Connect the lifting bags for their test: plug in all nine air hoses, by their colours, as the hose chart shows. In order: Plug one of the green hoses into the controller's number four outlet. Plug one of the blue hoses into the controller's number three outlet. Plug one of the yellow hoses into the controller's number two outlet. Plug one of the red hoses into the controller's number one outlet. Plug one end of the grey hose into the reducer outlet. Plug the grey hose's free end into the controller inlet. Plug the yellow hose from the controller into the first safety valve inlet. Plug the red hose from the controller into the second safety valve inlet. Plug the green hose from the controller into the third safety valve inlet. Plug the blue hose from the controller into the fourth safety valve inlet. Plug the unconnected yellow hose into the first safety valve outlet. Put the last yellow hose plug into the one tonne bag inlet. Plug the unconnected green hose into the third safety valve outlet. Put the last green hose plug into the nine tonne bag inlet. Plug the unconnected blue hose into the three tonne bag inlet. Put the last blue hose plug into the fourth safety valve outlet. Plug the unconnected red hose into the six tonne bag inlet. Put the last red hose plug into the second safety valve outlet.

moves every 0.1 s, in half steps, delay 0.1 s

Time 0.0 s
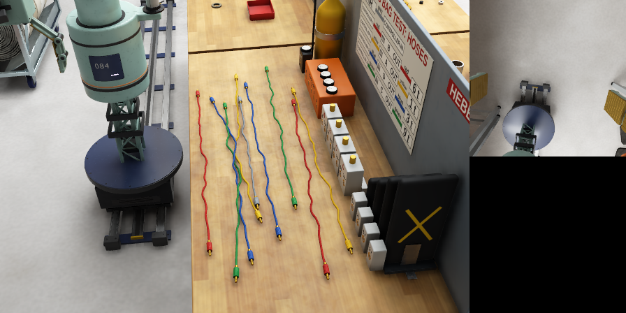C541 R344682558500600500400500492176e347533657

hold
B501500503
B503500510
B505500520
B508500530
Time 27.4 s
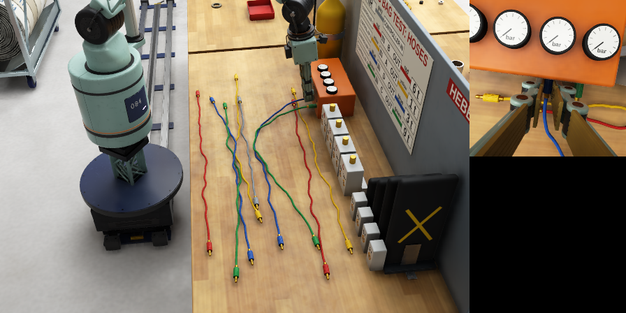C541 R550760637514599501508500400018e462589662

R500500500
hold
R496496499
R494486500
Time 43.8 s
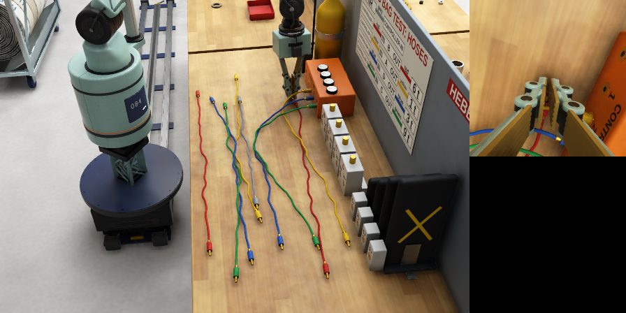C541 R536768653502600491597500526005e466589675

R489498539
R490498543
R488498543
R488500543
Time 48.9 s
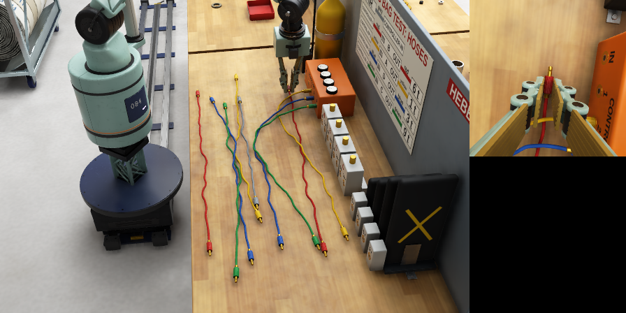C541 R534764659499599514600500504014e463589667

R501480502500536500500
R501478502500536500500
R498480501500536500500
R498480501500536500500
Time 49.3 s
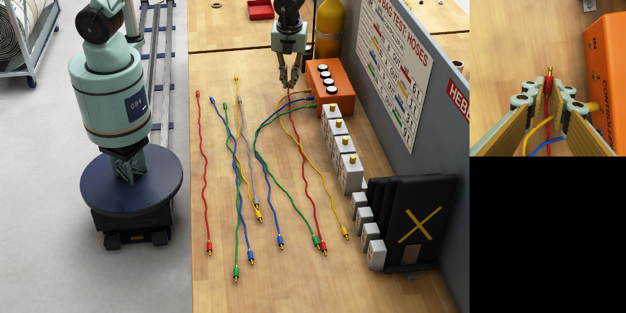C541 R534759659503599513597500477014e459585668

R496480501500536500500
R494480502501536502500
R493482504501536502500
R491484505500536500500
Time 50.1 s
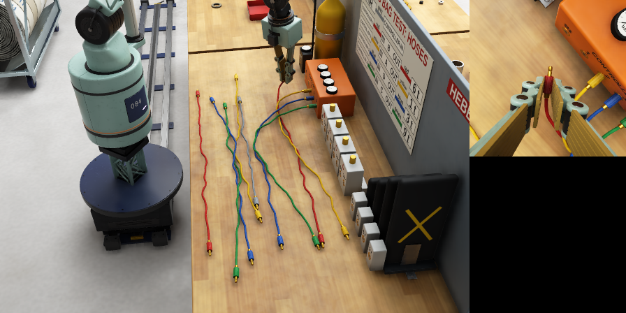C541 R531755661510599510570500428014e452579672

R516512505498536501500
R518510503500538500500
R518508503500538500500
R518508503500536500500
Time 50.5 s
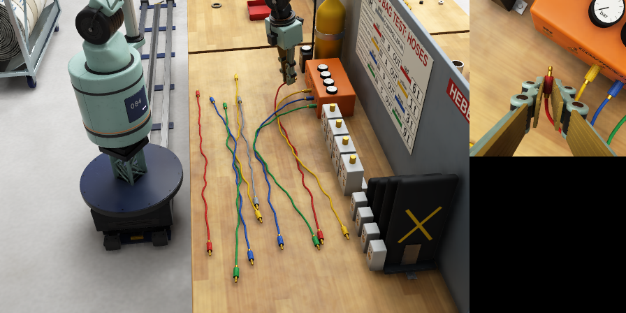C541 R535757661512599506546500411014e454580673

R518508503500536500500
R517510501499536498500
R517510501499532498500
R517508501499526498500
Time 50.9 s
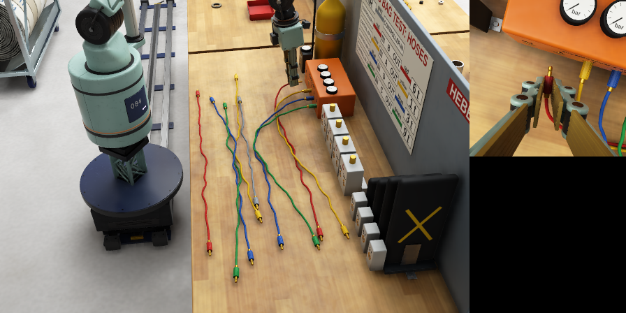C541 R538759662513599503520501402014e457582675

R515506502500518500500
R509504501500510500500
R504502501
R502500499499502498500
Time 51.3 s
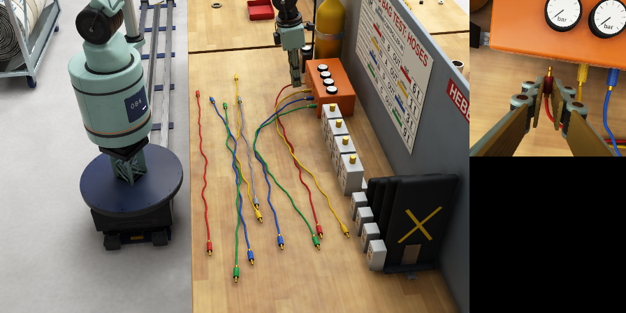C541 R541761662513599501509500400014e459584676

R500500500
hold
hold
R508500500
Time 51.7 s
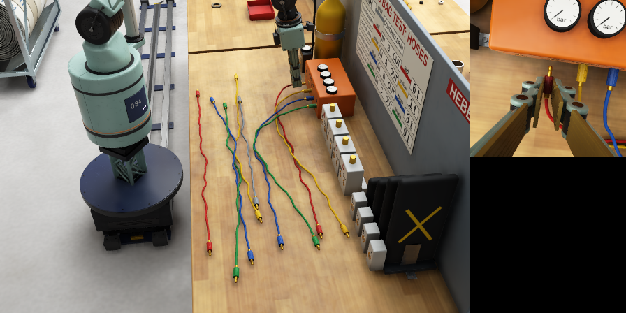C541 R541761662514599501508500400014e459583676

R517500501
R520500502
R520500502
R523498501
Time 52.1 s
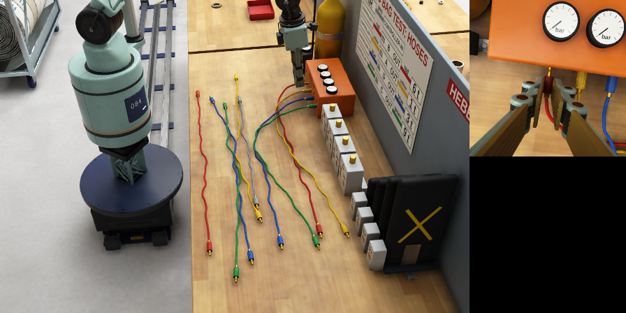C541 R544761662513599501508500400014e461585676

R526502504
R524502503
R526502504
hold
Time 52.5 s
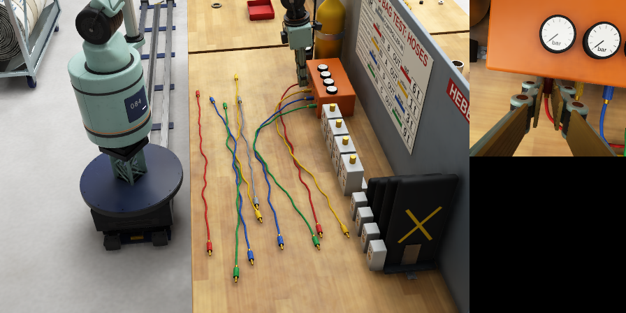C541 R548760662512599501508500400014e462586676

hold
R509502501
R501502502
R499502502
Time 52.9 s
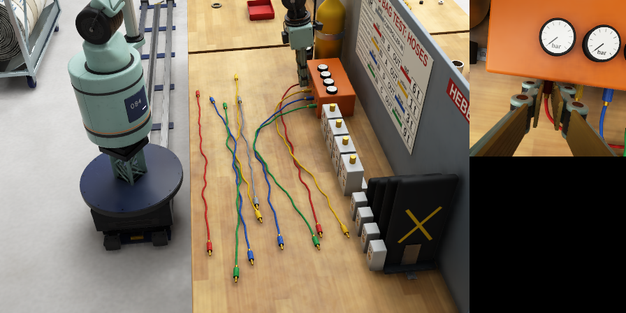C541 R548760662512599501508500400013e463587676

R497502503
hold
hold
R497500503501500502514
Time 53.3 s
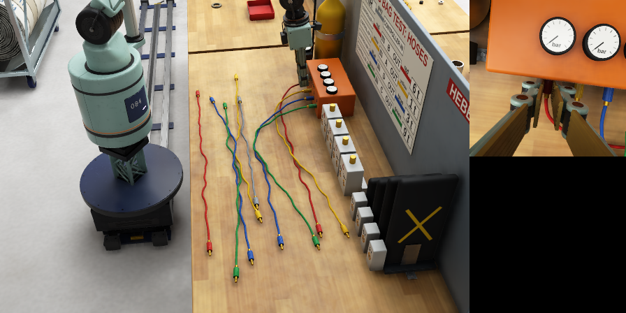C541 R548760662514599501508500400013e462586677

hold
R496500501500498500500
hold
hold
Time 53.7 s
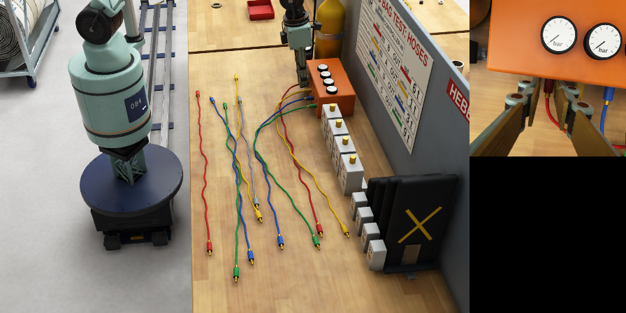C541 R547760662514599500508499400028e462586677

hold
R496492501
R489474499
R480462498500494500500
R474462497501482502500
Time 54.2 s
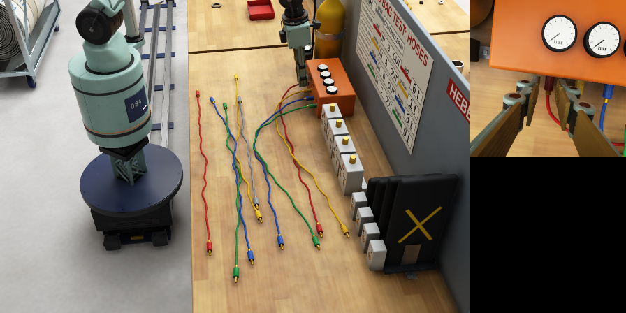C541 R546758662514599501508500400028e460584677

R469470495501472504500
R464476492501468504500
R460482491501466504500
R458490492502466506500
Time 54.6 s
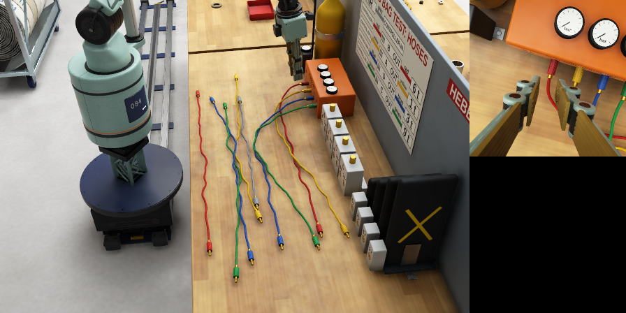C541 R540751661512599503527500404028e453579676

R456494493502466506500
R455498491500466506500
R455500491500466506500
R455504491502466506500
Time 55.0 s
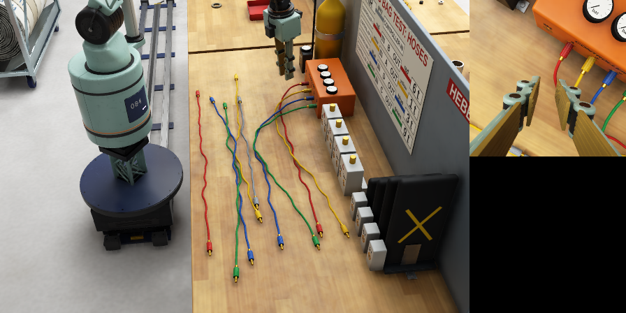C541 R529749659508599507554501416028e447575673

R455506491501466504500
R455506491499464504500
R455504491500466506500
R457506490500466506500
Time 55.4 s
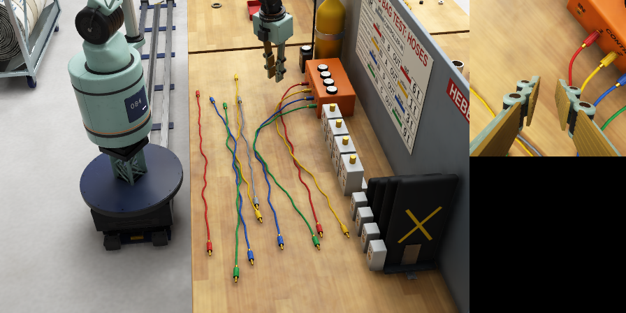C541 R520750658505600508572503431028e445574672

R455506491499466504500
R455506491499466504500
R455504491500466506500
R455506491500466506500
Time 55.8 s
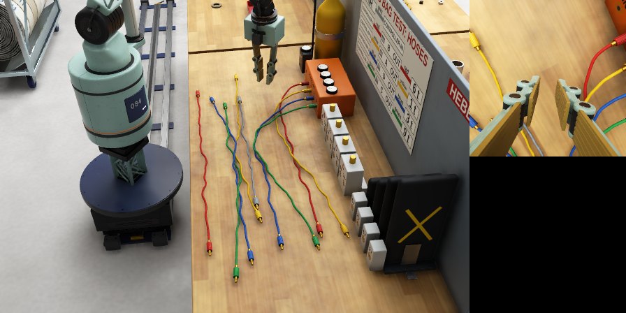C541 R509751655499600509589505455028e442573670

R455506491499466504500
R455506491499466504500
R455504491500466506500
R457504490500466506500
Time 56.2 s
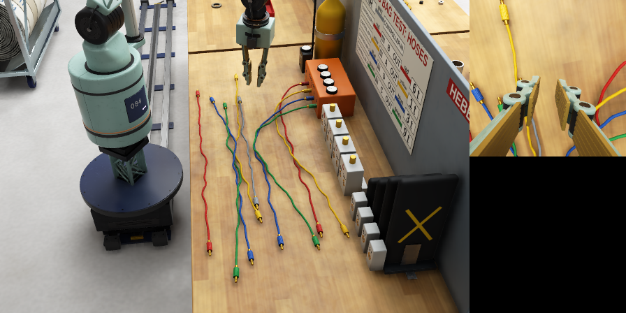C541 R500753654495600508597506476028e440572669

R457506490500466506500
R458506492499468504500
R467504493499474504500
R478502496499482504500
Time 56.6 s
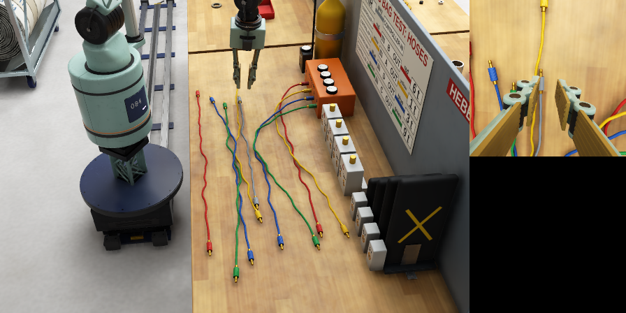C541 R491754652491599507600509502028e438571668

R491502497499490502500
hold
hold
hold
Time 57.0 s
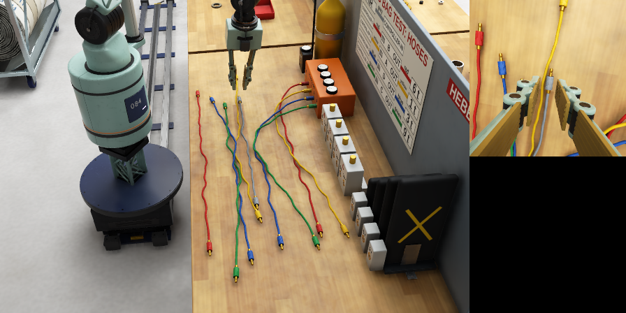C541 R488754651489599506599510511028e438570668

hold
R503518495500500500496
R503536489
R505546488
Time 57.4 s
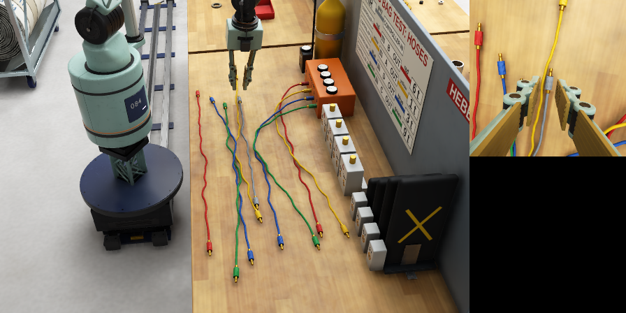C541 R488755651489599505599510511026e439571668

R502542493500498500500
R501536496
R499530498
R496520499
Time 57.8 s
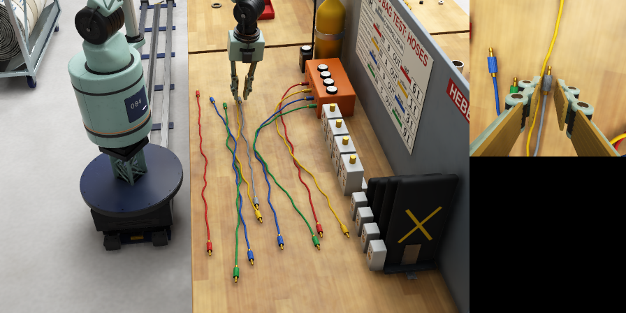C541 R489765649488599506599511512024e446577664

R498512501
hold
hold
hold
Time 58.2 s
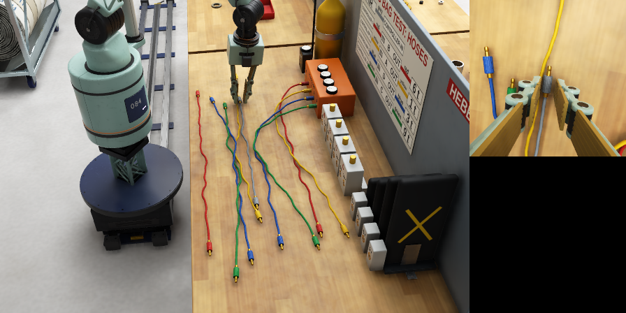C541 R488768649489599506599511512024e448578663

R500500500500500500476
hold
hold
hold
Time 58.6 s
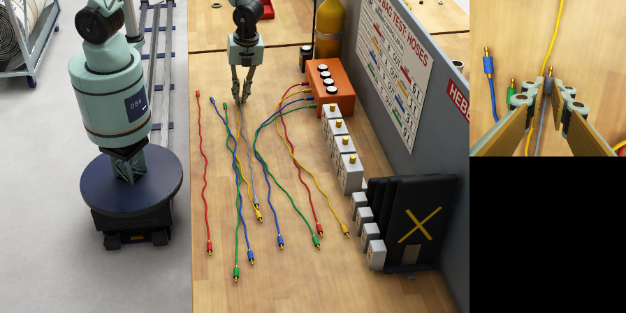C541 R488768649489599506599511512014e448578663

hold
hold
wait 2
R500480500500504500500
R501458502500508500500
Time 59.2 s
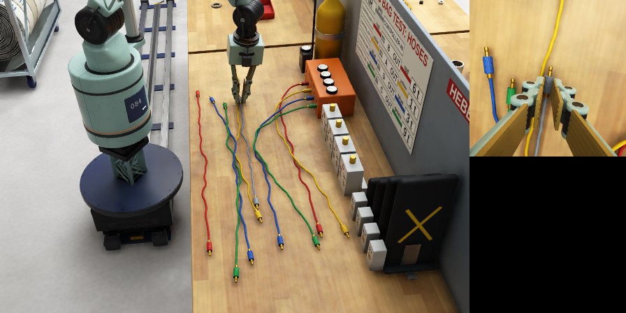C541 R488767649488599506599511512013e448578663

R505442511499518498500
R516444524499528498500
R527456540500534500500
R536472550500536500500
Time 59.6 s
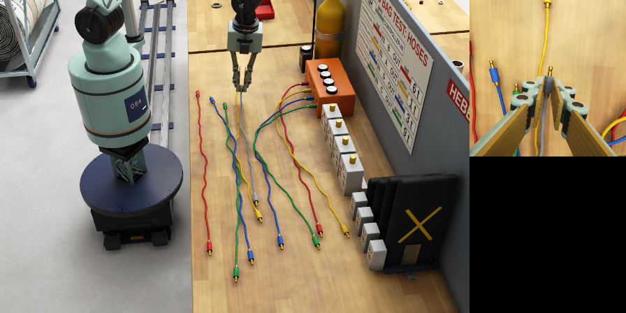C541 R491755652491599506599509495013e440572667

R540488557500538500500
R539494559499538498500
R539500559501538496500
R539500559501538496500
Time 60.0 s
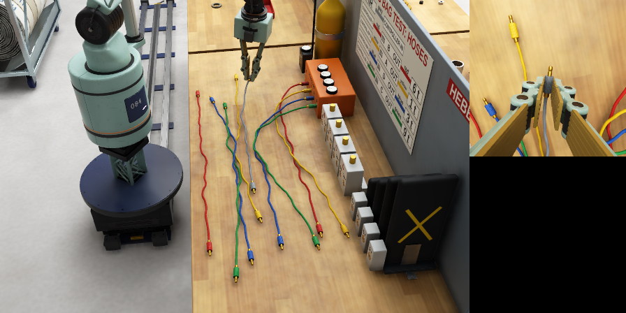C541 R499753665493600506594509466013e440571675

R541502559501538496500
R541502559501538496500
R539504559501538496500
R539504559501538496500
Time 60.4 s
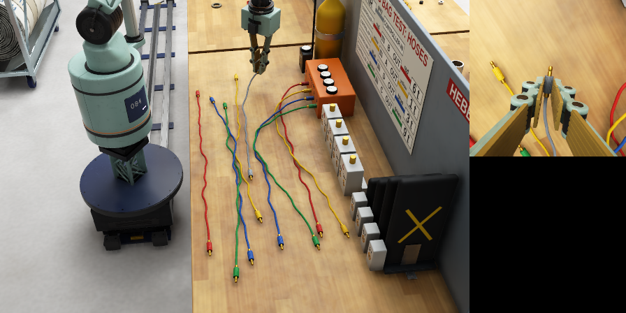C541 R508753677497600506580506441013e444572683

R541502561500538494500
R541500561500538494500
R541502559501538496500
R542506556501538496500
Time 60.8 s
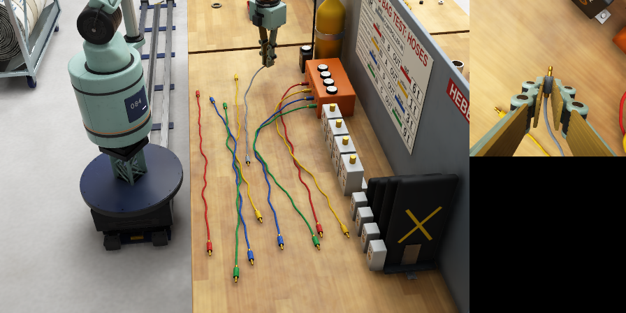C541 R517753690501600504559503420013e447573691

R547508552501538496500
R550510547501538496500
R555516537501538496500
R557520529501536496500
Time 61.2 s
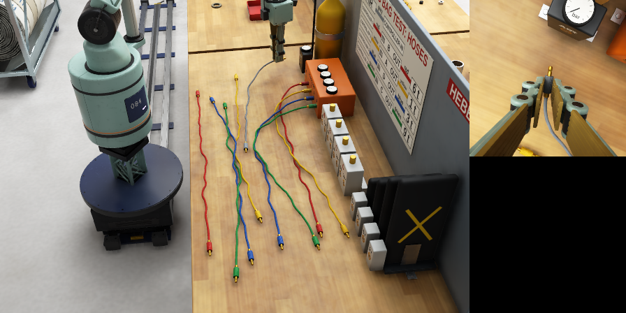C541 R528755701503600502533501406013e452576698

R549522516501532496500
R536516508500526494500
R521510502500518494500
R513504500499510496500
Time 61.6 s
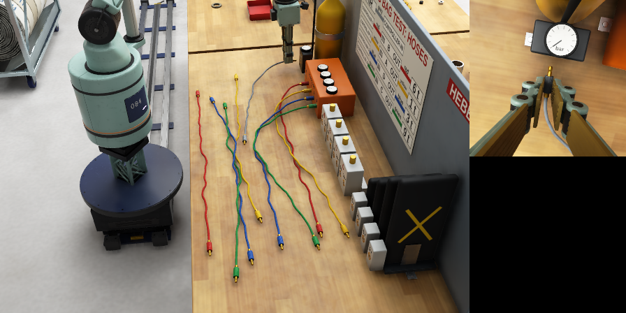C541 R537760704505600501511500401013e459582701

R506502498499504498500
hold
hold
hold
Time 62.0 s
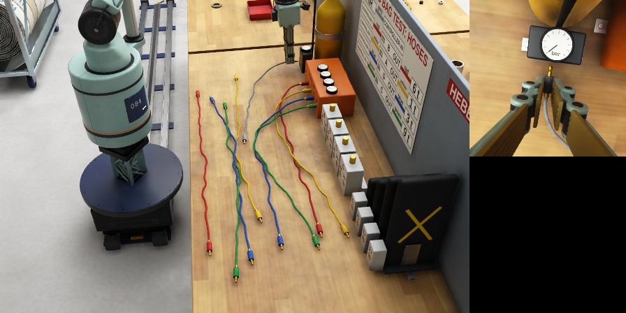C541 R538760704507600500508500400013e460583701

R507500502
R515500502
R520500502
R520500502
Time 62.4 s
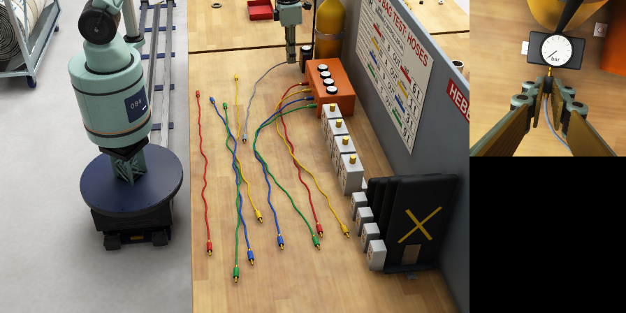C541 R540760704506600500508500400013e461583701

R521500502
R526502504
R524502503
R526502504
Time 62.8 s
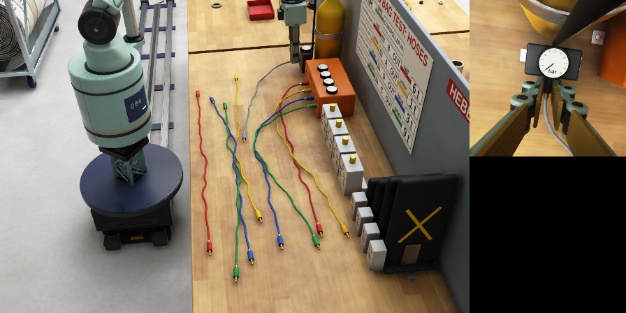C541 R544760704505600500508500400013e463585702

R524502503
hold
R507502502
R501502502
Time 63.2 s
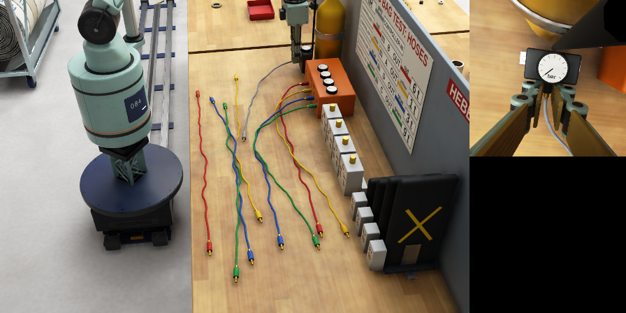C541 R545760705505600500508500400013e464586702

R499502502
R497500503
hold
hold
